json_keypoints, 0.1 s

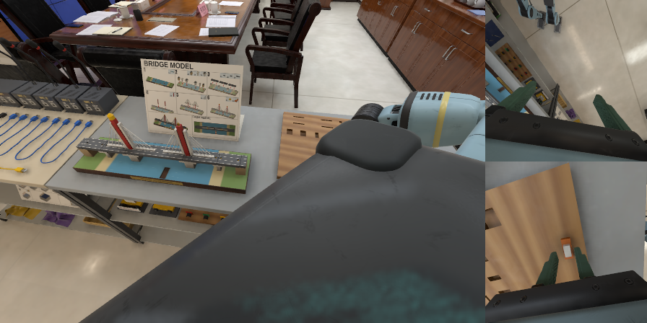R 235 -553 866, 0 0 -100, -63 77 0, 32. L 358 304 1180, 0 0 -100, 0 100 0, 110. Base. Head -38 51. Camera 122 -47 1394, 50 -39 -78, -61 -79 0
{"right": {"points": [234.2, -552.6, 986.4, 250.9, -572.6, 866.4, 218.3, -532.6, 866.3]}, "left": {"points": [357.8, 303.4, 1300.0, 357.7, 368.7, 1180.1, 358.0, 238.7, 1179.8]}, "base": [0.0, 0.0, 0.000], "head": [-0.661, 0.891]}

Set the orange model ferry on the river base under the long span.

{"right": {"points": [232.9, -551.6, 976.3, 248.9, -572.1, 856.3, 217.6, -531.2, 856.2]}, "base": [0.0, -0.1, 0.000]}
